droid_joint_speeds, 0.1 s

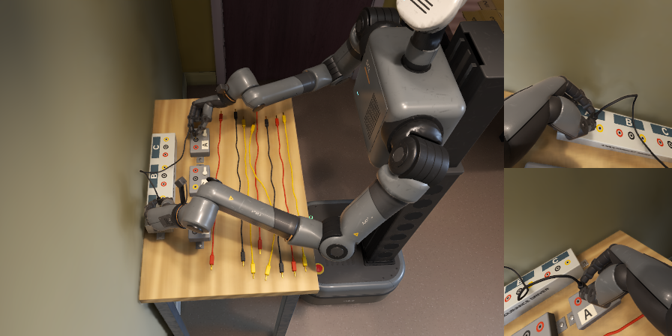R joints 4 25 -24 112 7 -58 99, 597 -146 76, 38 67 -64, 73 -64 -24, 0, tips 16 34 123, 24 56 125, 6 45 64, -13 42 57. L joints 25 17 -12 89 33 -61 63, 692 130 99, 13 -75 -65, -90 -36 24, 0, tips 16 -36 123, 25 -59 124, 6 -45 65, -14 -43 57. Torso joints 661. Base. Camera 480 724 1187, -4 -54 -84, -100 6 1

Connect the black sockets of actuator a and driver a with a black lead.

[0.00, -0.01, -0.03, -0.04, -0.08, 0.00, 0.00, 1.00, 0.000, 0.000, 0.000, 0.000, 0.000, 0.000, 0.000, 0.000, 0.000, 0.000, 0.000, 0.000, -0.04, -0.02, -0.02, 0.03, -0.03, 0.01, 0.02, 1.00, 0.000, 0.000, 0.000, 0.000, 0.000, 0.000, 0.000, 0.000, 0.000, 0.000, 0.000, 0.000, 0.000, 0.000, 0.000, 0.00]
